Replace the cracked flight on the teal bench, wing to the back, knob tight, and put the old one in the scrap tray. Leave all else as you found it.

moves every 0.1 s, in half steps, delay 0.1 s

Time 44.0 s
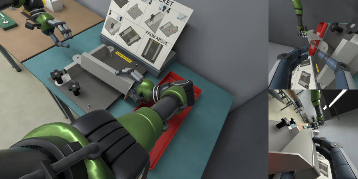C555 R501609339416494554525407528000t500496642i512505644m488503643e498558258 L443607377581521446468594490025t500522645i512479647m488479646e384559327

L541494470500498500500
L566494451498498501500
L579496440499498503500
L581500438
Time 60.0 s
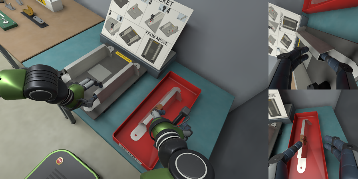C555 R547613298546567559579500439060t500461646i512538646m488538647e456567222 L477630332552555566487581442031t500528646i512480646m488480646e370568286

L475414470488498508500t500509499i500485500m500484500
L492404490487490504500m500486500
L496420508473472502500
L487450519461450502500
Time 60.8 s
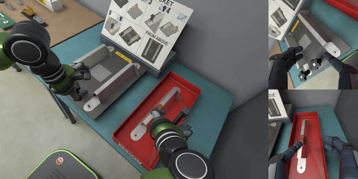C555 R547613298546567559579500439060t500461646i512538646m488538647e456567222 L469614331527579555509555417055t500537645i512465646m488465647e371568286

L447514526431414502500
L447518526432416504500
L453522524437422502500
L459528522444432502500
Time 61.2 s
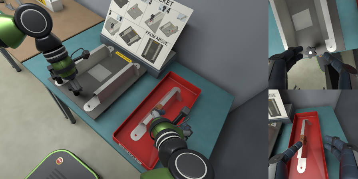C555 R547613298546567559579500439060t500461646i512538646m488538647e456567222 L459618335503598522557516419055t500537645i512465646m488465647e376568288

L471534514462452500500
L482534508479474501500
L492526501
L496514499
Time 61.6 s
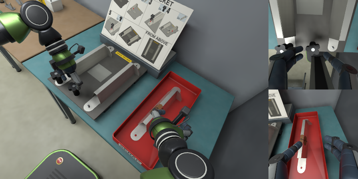C555 R547613298546567559579500439060t500461646i512538646m488538647e456567222 L455623337500600501576500435055t500537645i512465646m488465647e378568290

hold
hold
hold
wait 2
L497510499500504500500t500498500i500501500m500502500
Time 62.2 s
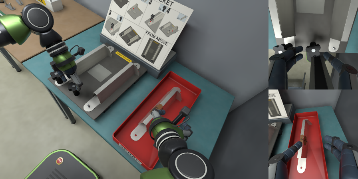C555 R547613298546567559579500439060t500461646i512538646m488538647e456567222 L455624337500600500576500436055t500537645i512465646m488465647e378568290

L499524498500510500500t500490499i500507500m500507499
L499534498500514500500t500497500i500502500m500503500
L500536500500514500500t500489498i500509499m500509499
L498526501t500503501i500499501m500498501
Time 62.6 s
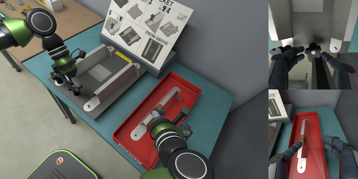C555 R547613298546567559579500439060t500461646i512538646m488538647e456567222 L455628337500600500573500431045t500531645i512468646m488469646e378568290

Li500498501
Lt500506501
Lt500495500i500505500m500505500
Lt500493500m500506500
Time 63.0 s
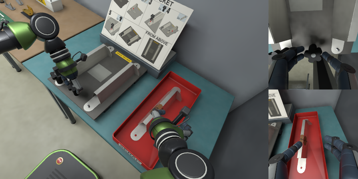C555 R547613298546567559579500439060t500461646i512538646m488538647e456567222 L455631337500600500571500429048t500533646i512468647m488468647e379568291

L499498498t500495500
Lt500495500i500506500m500506500
Lt500499500i500501500m500501500
Lt500488496i500509497m500509497
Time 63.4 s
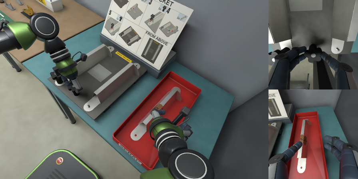C555 R547613298546567559579500439060t500461646i512538646m488538647e456567222 L455631337500600500571500429036t500527646i512474647m488474647e379568291

Lt500477491i500518494m500518494
Lt500472488i500522492m500522492
Lt500475489
Lt500475490i500520493m500523492
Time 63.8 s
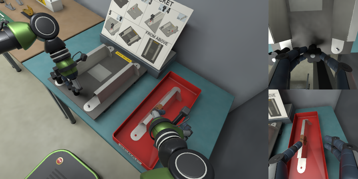C555 R547613298546567559579500439060t500461646i512538646m488538647e456567222 L455631337500600500571500429030t500523644i512477646m488475646e379568291

Lt500477490
L497494499t500477491
L497484499
L506474492
L518468479500498500500m500522492
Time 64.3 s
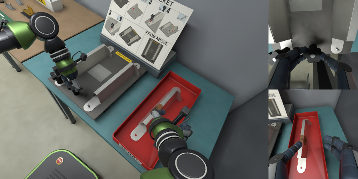C555 R547613298546567559579500439060t500461646i512538646m488538647e456567222 L455630337500600500571500429029t500522644i512477646m488475646e379568291

L537468460500494500500t500478491
L555474444500490500500i500519494
L565484434500490500500
L565490434499490498500
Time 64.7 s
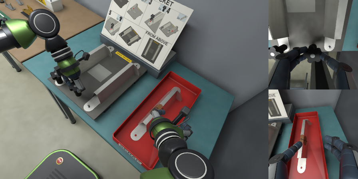C555 R547613298546567559579500439060t500461646i512538646m488538647e456567222 L460625332499600500573501432029t500523644i512477646m488475646e379568291

L551498445499492498500
L532504464499494498500
L515508480
hold
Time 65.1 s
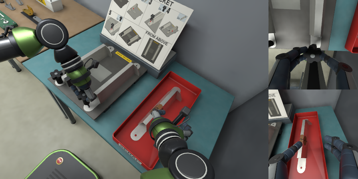C555 R547613298546567559579500439060t500461646i512538646m488538647e456567222 L470625322499600500576501435029t500523644i512477646m488475646e381568291

hold
hold
hold
L500500500
L500502500
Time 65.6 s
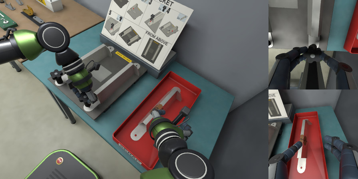C555 R547613298546567559579500439060t500461646i512538646m488538647e456567222 L470625322500600500577500436029t500523644i512477646m488475646e381568291

L500506500
L499510498
L497510499
L497512499t500479492
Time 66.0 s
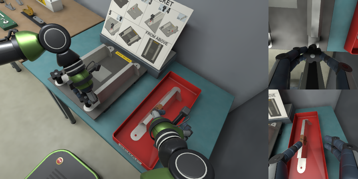C555 R547613298546567559579500439060t500461646i512538646m488538647e456567222 L471627322500600500577500436029t500523644i512477646m488475646e382568291

L497512499
L497510499
L500506500
hold
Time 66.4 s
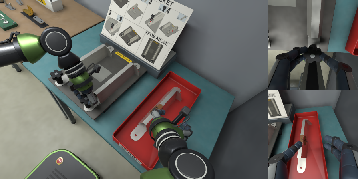C555 R547613298546567559579500439060t500461646i512538646m488538647e456567222 L471629322500600500577500436029t500523644i512477646m488476646e382568291

hold
L497498499
hold
hold
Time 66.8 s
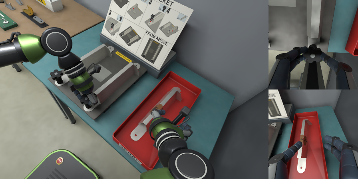C555 R547613298546567559579500439060t500461646i512538646m488538647e456567222 L471629322500600500577500436029t500523644i512477646m488476646e382568291

L497500499500540500500
L497500499500580500500
L497500499500612500500
L497498499500614500500
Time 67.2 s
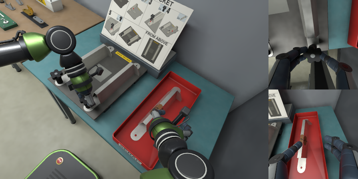C555 R547613298546567559579500439060t500461646i512538646m488538647e456567222 L471629322500600501557501418029t500524644i512478646m488477646e384568293

L497494499498584501500i500516494m500519493
L497492499498546501500
hold
hold
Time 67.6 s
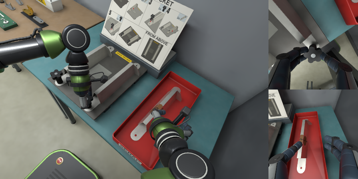C555 R548613298545567559579500439060t500461646i512538646m488538647e456567222 L471629322500600500515500401029t500524644i512478646m488477646e392566297

Lt500479493m500519494
L497492499i500515495
Lm500518494
hold
Lt500489497i500508498m500509498
L496494499t500500499i500501500m500501500
Lt500501500i500499500m500499500
Lt500502500i500498500m500498500
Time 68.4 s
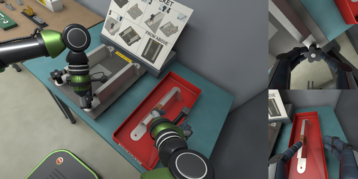C555 R547613298546567559579500439060t500461646i512538646m488538647e456567222 L471629322500600500514500401032t500526645i512477647m488476647e393566297

L497494499t500503500i500496500m500496500
L497492499t500508500i500491500m500492500
L495484504t500514500i500485499m500486499
L494472513t500510500m500490499
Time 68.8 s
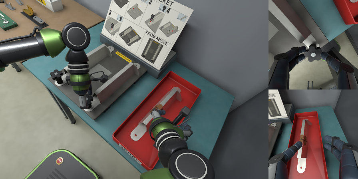C555 R547613298546567559579500439060t500461646i512538646m488538647e456567222 L471628322500600500514500401040t500529645i512472647m488471647e393566297

L506470530i500494500m500495500
L531478549t500501500
L540494550
L530508534
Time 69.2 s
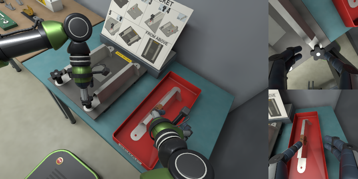C555 R547612298546567559579500439060t500461646i512538646m488538647e456567222 L473624327500600500514500401060t500539645i512462647m488462647e395565299

L513514513
L501514502
L495510497
L491504499
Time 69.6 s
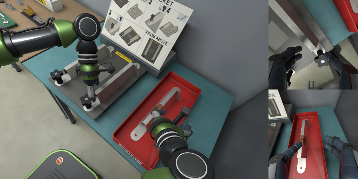C555 R548613298545567559579500439060t500461646i512538646m488538647e456567222 L476626330500600500514500401060t500539645i512462647m488462647e400563302

L488502496500494500500
L486500490500486500500
L478500478500474500500
L463500466500460500500
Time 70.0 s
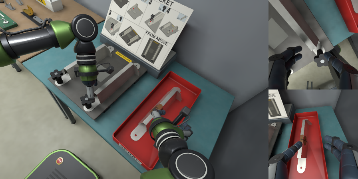C555 R548613298546567559579500439060t500461646i512538646m488538647e456567222 L475627330500600500519500402059t500538645i512462647m488462647e399564302

L443500460500444500500
L424500466500432500500
L414502482500424500500t500501501
L417502504500422500500
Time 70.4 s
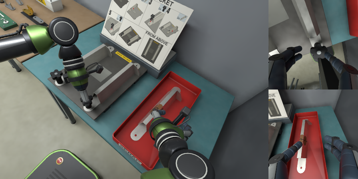C555 R547613298545567559579500439060t500461646i512538646m488538647e456567222 L468627325500600500545500411060t500540645i512462647m488462647e387567294

L434502524500420500500
L459502537500420500500t500497500
L490500541502428499500
L521500539502444499500t500496500
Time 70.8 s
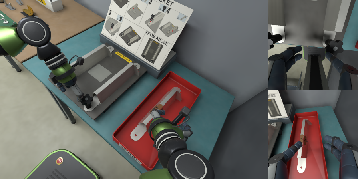C555 R547612298546567559579500439060t500461646i512538646m488538647e456567222 L456627327500600499583500444061t500540646i512462647m488462647e373568286

L544500525502464499500
L559500506t500501500
L555500482
L546498460t500504500
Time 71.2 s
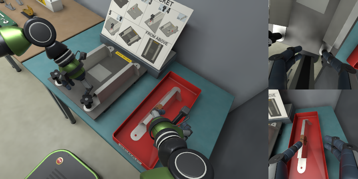C555 R547613298546567559579500439060t500461646i512538646m488538647e456567222 L463627331500600500593500462056t500535646i512462647m488462647e375568288

L523498442500498500500t500506500
L499500433t500506500
L471502438
L451502453
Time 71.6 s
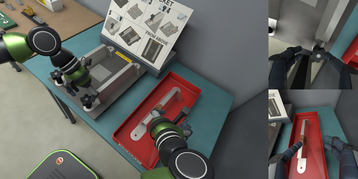C555 R547613298546567559579500439060t500461646i512538646m488538647e456567222 L467627323500600500593500464061t500540645i512462647m488462647e376568288

L438502478
L437502506
L447502532t500497500
L464502550t500496500
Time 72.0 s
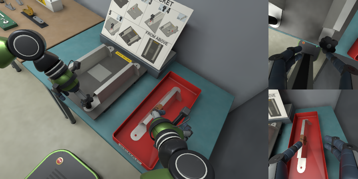C555 R547612298546567559579500439060t500461646i512538646m488538647e456567222 L458627320500600500593500463065t500544645i512462647m488462647e368568283

L489500563t500494500
L516502562t500495500
L540500550
L557500527
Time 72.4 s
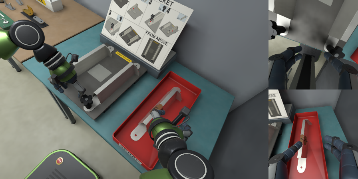C555 R547612298546567559579500439060t500461646i512538646m488538647e456567222 L456627329500600500593500463058t500537645i512462647m488462647e370568283

L561498501
L554498474t500503500
L537498452t500505500
L515500436
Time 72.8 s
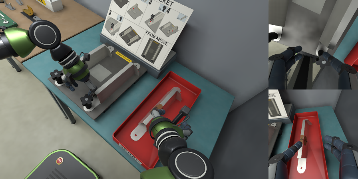C555 R547613298546567559579500439060t500461646i512538646m488538647e456567222 L466627330500600500593500463056t500535645i512462647m488462647e377568289

L487500435t500505501
L462502443t500504501
L444502466
L436502490
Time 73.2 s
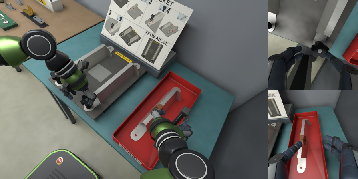C555 R547613298546567559579500439060t500461646i512538646m488538647e456567222 L466627321500600500593500464062t500541646i512462647m488462647e373568286

L440502517t500498500
L452502539t500496500
L474500555t500494500
L500500565t500493500
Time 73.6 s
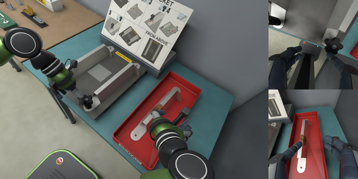C555 R547612298546567559579500439060t500461646i512538646m488538647e456567222 L455627322500600500593500463064t500543646i512462647m488462647e367568282

L528500558t500495499
L550500543
L561500518
L561498488t500503500
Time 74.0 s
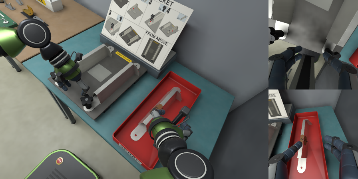C555 R547613298546567559579500439060t500461646i512538646m488538647e456567222 L460628331500600500593500463056t500535645i512462647m488462647e373568286

L547498463t500504501
L528498444t500505501
L502500436t500506501
L475502437t500505501
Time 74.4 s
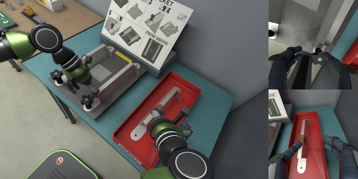C555 R547613298546567559579500439060t500461646i512538646m488538647e456567222 L468627326500600500593500464058t500537645i512462647m488462647e377568289

L453502452t500504500
L439502474
L437502500500496500500t500499500
L442502523500488500500t500497500
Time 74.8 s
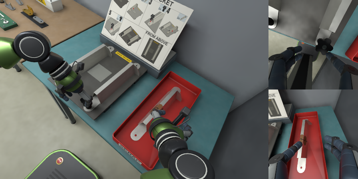C555 R547613298546567559579500439060t500461646i512538646m488538647e456567222 L461627319500600500593500463065t500544645i512462647m488462647e370568284

L458502539500476500500t500495500
L481502551501468502500t500493500
L508502550501462502500t500494500
L534502539501460502500
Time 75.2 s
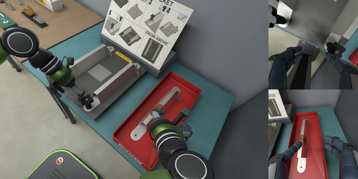C555 R547612297546567559579500439060t500461646i512538646m488538647e456567222 L455628323501600500596499473061t500540645i512462647m488462647e366568281

L552500517500460500500
L562500490502460499500t500502500
L555498467502464499500t500504501
L539498451502468499500t500506501
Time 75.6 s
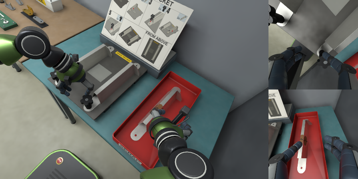C555 R547613298546567559579500439060t500461646i512538646m488538647e456567222 L463628328500600500600500499055t500534645i512462647m488462647e370568284

L526504451500476500500t500499500i500501500m500501500
L527514468t500491498i500505499m500505499
L527518485t500482496i500512498m500512498
Lt500474492i500519496m500519496
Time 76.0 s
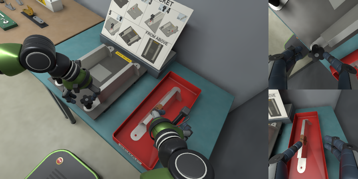C555 R547612298546567559579500439060t500461646i512538646m488538647e456567222 L469629322500600500599500512051t500533645i512465646m488465646e371568286

L506508498t500472490i500521495m500521495
hold
L492502496500500500500t500475490i500516496m500524493
Lm500525493
